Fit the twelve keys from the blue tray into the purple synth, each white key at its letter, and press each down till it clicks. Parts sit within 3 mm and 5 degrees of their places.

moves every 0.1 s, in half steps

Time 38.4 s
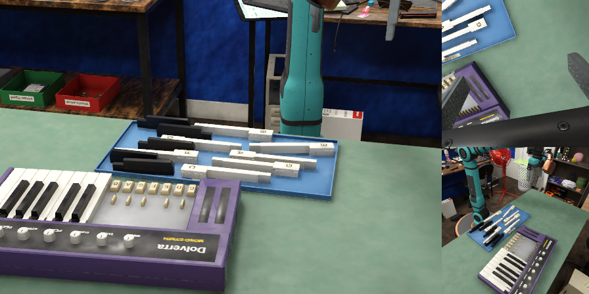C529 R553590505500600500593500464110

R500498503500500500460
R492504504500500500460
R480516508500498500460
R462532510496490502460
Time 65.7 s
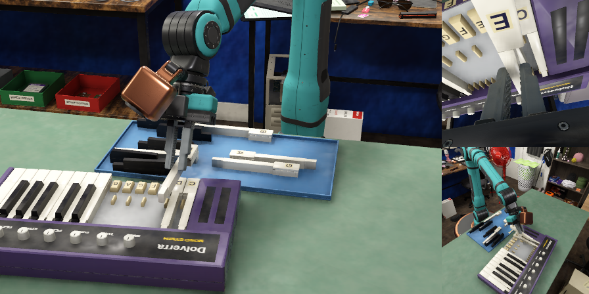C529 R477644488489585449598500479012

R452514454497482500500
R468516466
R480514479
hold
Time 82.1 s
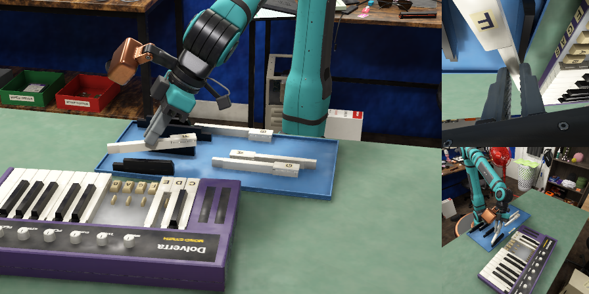C529 R463648523448584489522501402011

R504466410497412500500
R506472407497412500500
R507478405497410500500
R507482405497412500500
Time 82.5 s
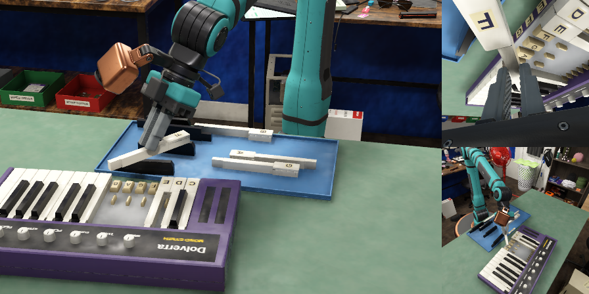C529 R464644508459585466565501424011

R508486408497412500500
R510490409497412500500
R511496415496418499500
R509500421496424499500
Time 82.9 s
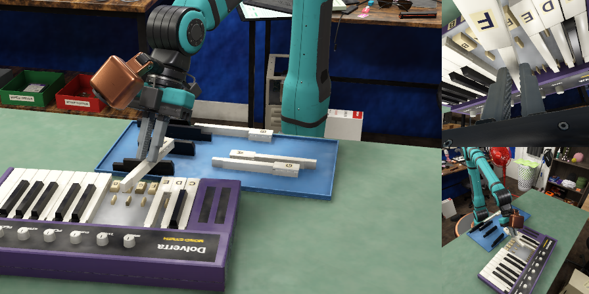C529 R466643494479584450593501462011

R509506428497440498500
R506512436498456499500
R505518447498474499500
R503520461
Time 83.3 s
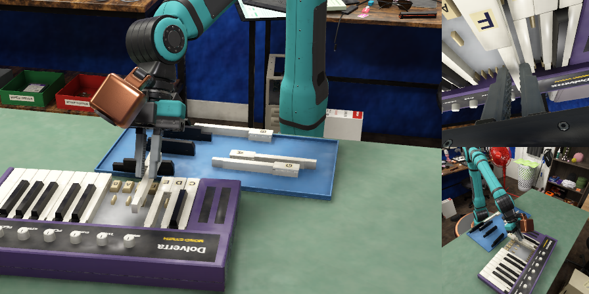C529 R467645483492584446599500486011

R502514477
hold
hold
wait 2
R500506500502500501500
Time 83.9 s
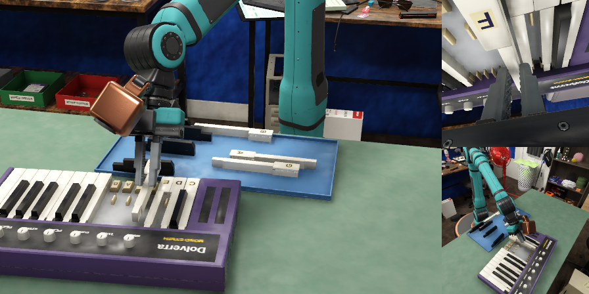C529 R467647481493584446599500487011

R500514500
R500524500
R502526501
R503524500
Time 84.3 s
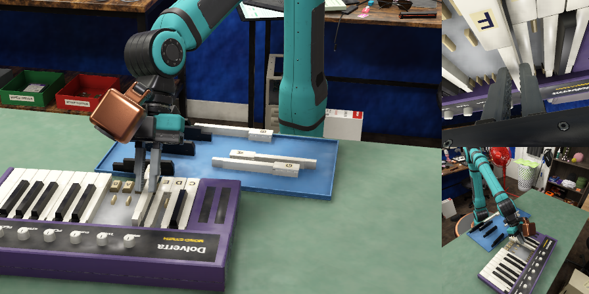C529 R466650481493584446599500487011

R503518500
R503514500
R502512501
R502508501
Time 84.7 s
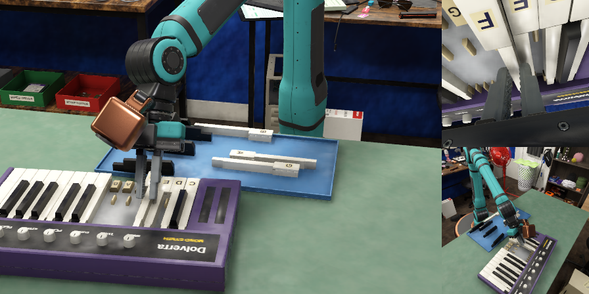C529 R467653481492584446599501487011

R502506501
hold
hold
hold
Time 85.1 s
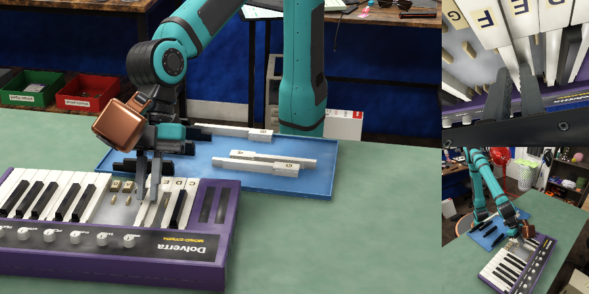C529 R467654481492584446599501487011

R502502501501500498510
R502502501501500498506
hold
hold
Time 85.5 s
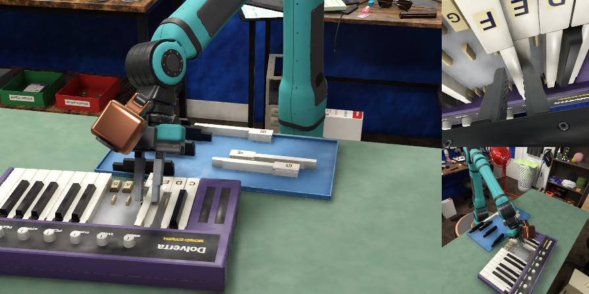C529 R467654481493584447599500487017

R502496501
R502490501
R502482501
R502478501
R500480503500500500483
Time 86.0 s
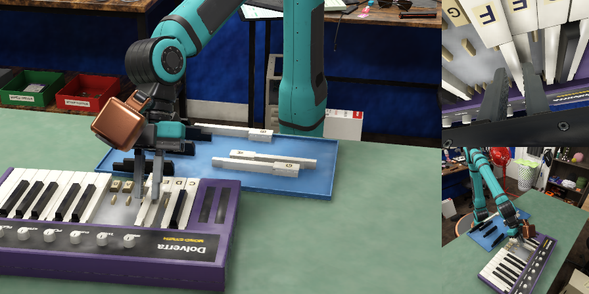C529 R467653481493584447599500487017

R497486500
R494492501
R496500499
R499508502
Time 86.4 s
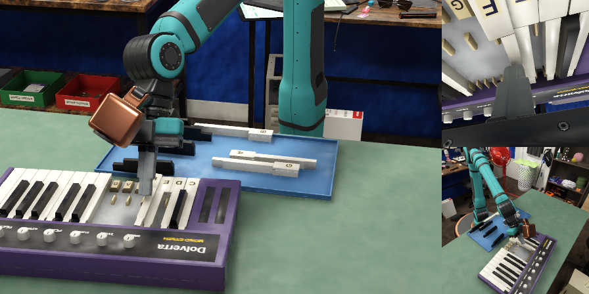C529 R466651481493584447599500487000

R502514501
R502520501
R502524501
R500526503
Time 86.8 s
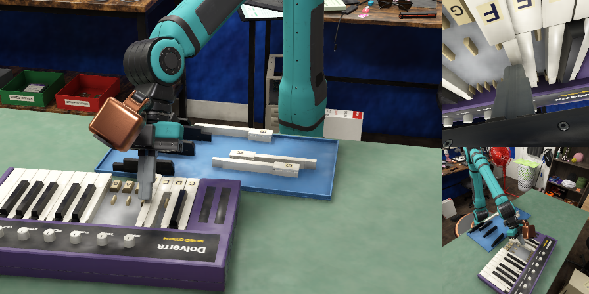C529 R466653480493584446599500487000

R502524504
R503514502
R503508502
R503500502
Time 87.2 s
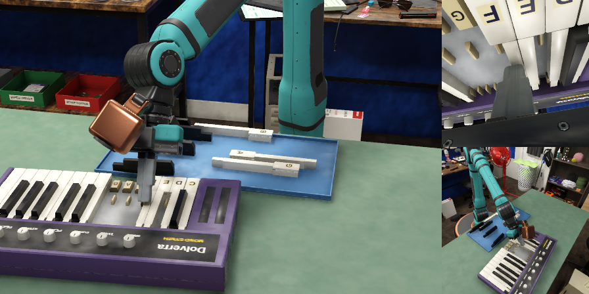C529 R466655481492584446599500487000

R503498502
hold
hold
R505482503
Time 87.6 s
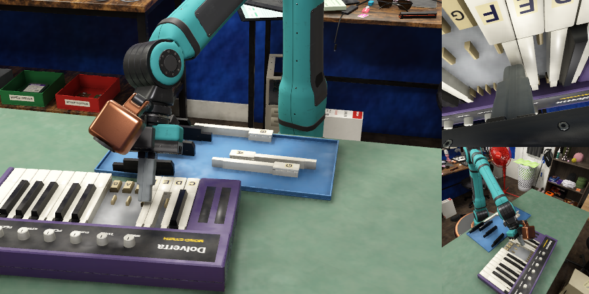C529 R466654481493584446599500487000

R513464506500502500500
R532454517500512500500
R553456529500526500500
R569466541500544500500
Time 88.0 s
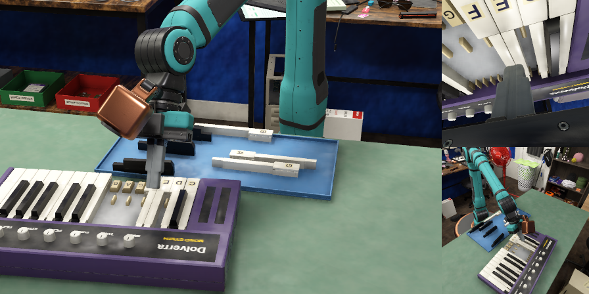C529 R471648483489584447598500479000

R574476544500558500500
R575484547500566500520
R576490548500570500500
R578494549500572500500
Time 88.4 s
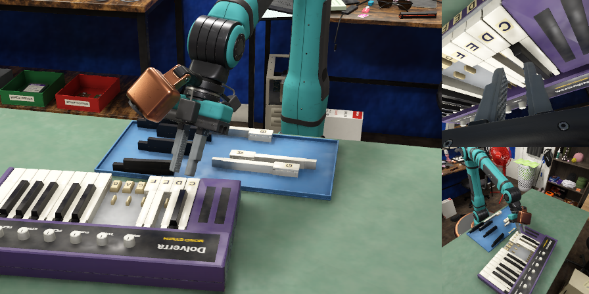C529 R481646490473584453587500450020

R578496552500576500500
R580498556500578500500
R584500558500582500500
R590502563500586500500
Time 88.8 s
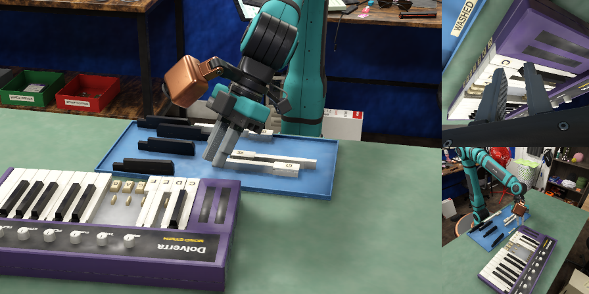C529 R496646500455584471553499415020

R595506566502590501500
R598508569503592500500
R596510569503588500500
R591512566501582498500
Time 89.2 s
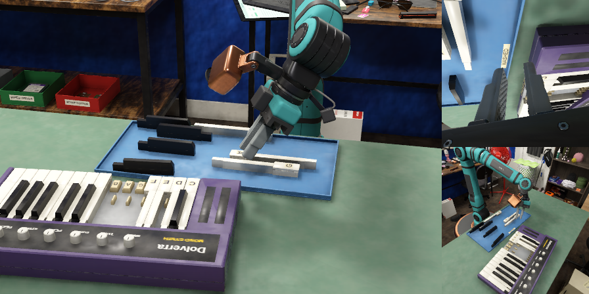C529 R509647509446584493512499401020

R583516560501568498500
R573518553502550497500
R557520544502532497500
R538522536
